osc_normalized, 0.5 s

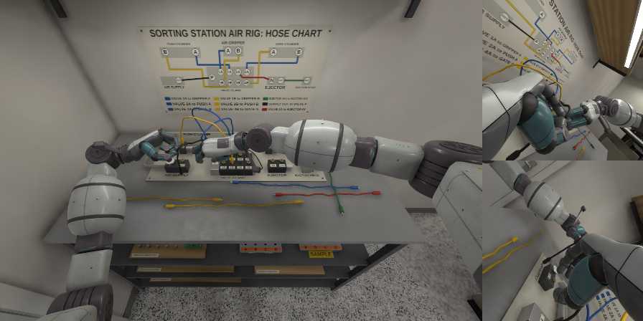R 650 129 144, 42 40 -81, -18 92 36, 30, tips 22 33 153, 33 83 155, 9 83 155. L 618 222 208, -33 -92 -20, -91 37 -21, 0, tips 24 -47 134, 28 -65 136, 9 -56 79. Base. Head 0 45. Camera 117 0 666, 71 0 -71, 0 -100 0

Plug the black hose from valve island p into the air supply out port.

[-0.350, 0.087, 0.040, -0.223, -0.335, 0.220, 0.50, 0.000, 0.000, 0.000, 0.000, 0.000, 0.000, 0.000, 0.000, 0.000, -0.107, -0.015, -0.013, 0.000, 0.000, 0.000, 0.99, 0.000, 0.000, 0.000, 0.000, 0.000, 0.000, 0.000, 0.000, 0.000, 0.000, 0.000, 0.000, 0.000, 0.000]
